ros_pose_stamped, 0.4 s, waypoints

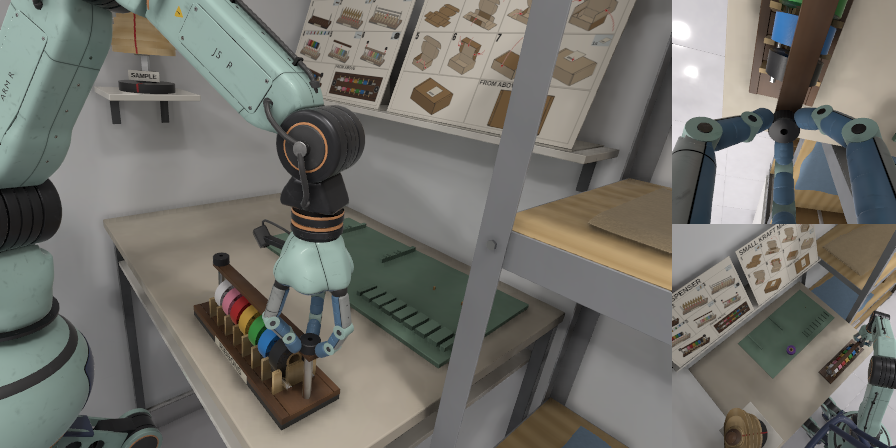R 249 -386 116, 0 0 -100, 96 -27 0, 22, tips 0 -19 146, 16 10 146, -17 9 146. Base. Camera -11 -727 450, 60 71 -37, 78 -62 8
pose: {position: {x: 0.2493, y: -0.3856, z: 0.1160}, orientation: {x: 0.798, y: 0.603, z: 0.000, w: 0.003}}
gripper: {position: 0.0219}
thumb: {thumb_x: 0.0000, thumb_y: -0.0188, thumb_z: 0.1456}
index: {index_x: 0.0163, index_y: 0.0095, index_z: 0.1458}
middle: {middle_x: -0.0166, middle_y: 0.0095, middle_z: 0.1460}
base: {forward: 0.0000, left: 0.0000, turn_left: 0.000}

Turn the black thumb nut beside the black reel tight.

pose: {position: {x: 0.2495, y: -0.3855, z: 0.1163}, orientation: {x: 0.983, y: 0.181, z: 0.003, w: 0.005}}
gripper: {position: 0.0072}
thumb: {thumb_x: 0.0000, thumb_y: -0.0119, thumb_z: 0.1428}
index: {index_x: 0.0043, index_y: 0.0046, index_z: 0.1409}
middle: {middle_x: -0.0067, middle_y: 0.0025, middle_z: 0.1411}
